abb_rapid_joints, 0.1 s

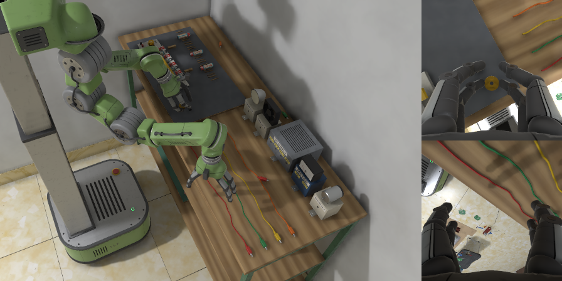R joints 52 -13 63 68 115 149 116, 331 -540 91, 0 -11 -99, 63 -77 9, 126, tips 18 -74 147, 18 74 147, -18 74 147, -18 -74 147. L joints -50 -22 59 76 138 102 -103, 425 -142 74, 44 -25 -87, -49 -87 0, 20, tips 18 18 147, 18 -18 146, -18 -19 147, -18 20 147. Torso joints 736. Base. Camera -49 -1109 1206, 33 52 -78, 88 -47 6
T_ROB_R: MoveAbsJ [51.5,-13.2,63.4,68.3,114.9,149.0,116.3], vmax, fine, tool0;
T_ROB_R: g_MoveTo 126.1;
T_ROB_R: Set_thumb [18.4,-73.8,146.7];
T_ROB_R: Set_index [18.4,73.7,146.7];
T_ROB_R: Set_middle [-18.4,73.7,146.7];
T_ROB_R: Set_ring [-18.4,-73.7,146.7];
T_ROB_L: MoveAbsJ [-49.7,-21.8,59.1,76.1,138.0,102.4,-103.4], vmax, fine, tool0;
T_ROB_L: g_MoveTo 20.4;
T_ROB_L: Set_thumb [18.2,18.3,147.0];
T_ROB_L: Set_index [18.4,-18.1,146.4];
T_ROB_L: Set_middle [-18.4,-19.1,146.9];
T_ROB_L: Set_ring [-18.4,19.8,147.3];
Set_torso [735.6];
Set_base [0.0,0.0,0.0];

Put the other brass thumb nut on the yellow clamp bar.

T_ROB_R: MoveAbsJ [51.5,-13.3,63.5,68.4,114.8,149.0,116.3], vmax, fine, tool0;
T_ROB_L: MoveAbsJ [-46.8,-24.7,62.8,78.7,133.5,108.1,-103.2], vmax, fine, tool0;
T_ROB_L: g_MoveTo 20.6;
T_ROB_L: Set_thumb [18.2,18.5,147.1];
T_ROB_L: Set_index [18.4,-18.3,147.2];
T_ROB_L: Set_middle [-18.4,-14.2,145.3];
T_ROB_L: Set_ring [-18.4,13.8,145.3];
Set_base [-0.2,0.0,0.0];
